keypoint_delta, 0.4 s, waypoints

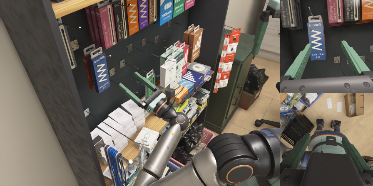R 355 326 557, 0 100 0, 99 0 11, 80. L -61 484 642, -73 -35 59, 63 0 78, 74. Camera 930, -3 65 76, 100 5 0

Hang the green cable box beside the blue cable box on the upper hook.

R500500500 L577579530499500501499500501
